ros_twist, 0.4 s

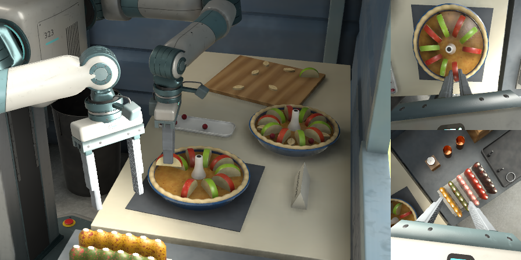R 577 -454 219, 15 -9 -99, -50 -87 0, 80. L 511 -114 94, 0 1 -100, 33 -95 -1, 15. Base. Camera 1140 -1304 958, -37 78 -51, 90 43 1

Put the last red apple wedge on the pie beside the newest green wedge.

right_twist: {linear: {x: 0.000, y: 0.000, z: 0.000}, angular: {x: 0.00, y: 0.00, z: 0.00}}
right_gripper: {position: 0.080}
left_twist: {linear: {x: 0.004, y: 0.003, z: -0.032}, angular: {x: 0.00, y: 0.00, z: 0.00}}
left_gripper: {position: 0.013}
cmd_vel: {linear: {x: 0.000, y: 0.000}, angular: {z: 0.000}}
